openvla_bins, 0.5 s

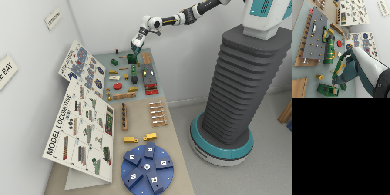R -70 -316 1191, -27 60 75, -41 64 -66, 60, tips 15 -5 124, 15 94 126, 7 45 62, -10 42 56, -22 42 51. Base. Camera 1553, -8 -73 -67

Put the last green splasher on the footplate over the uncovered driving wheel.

179 177 78 121 79 81 119 128 128 128 128 128 128 128 128 128 128 128 128 128 128 128 128 128 128
